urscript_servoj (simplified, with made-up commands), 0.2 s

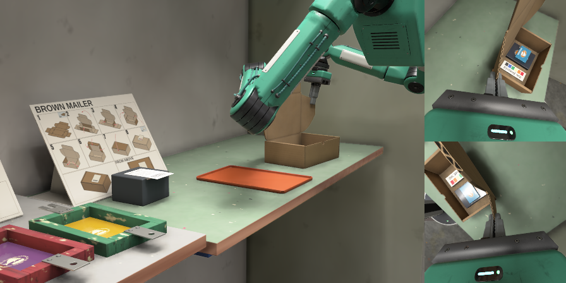R joints 40 32 -36 93 58 -98 -42, 637 -229 203, 5 25 -97, 98 -21 0, 2. L joints 20 34 -37 113 48 -63 -10, 563 98 175, 39 -54 -75, -81 -59 1, 3. Torso joints 799. Base. Camera -835 1398 418, 78 -60 -17, -61 -79 0
right: servoj([0.7048, 0.5581, -0.6268, 1.6177, 1.0089, -1.7065, -0.7406])
right: rq_move(250)
left: servoj([0.3557, 0.6003, -0.6489, 1.9704, 0.8397, -1.1036, -0.1747])
left: rq_move(249)
set_torso([0.799])
set_base([0.000, 0.000, 0.0000])

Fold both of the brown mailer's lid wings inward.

right: servoj([0.6664, 0.5581, -0.6034, 1.6780, 0.9614, -1.7072, -0.5582])
right: rq_move(245)
left: servoj([0.2940, 0.5389, -0.6261, 2.0304, 0.6363, -1.1511, 0.0229])
left: rq_move(245)
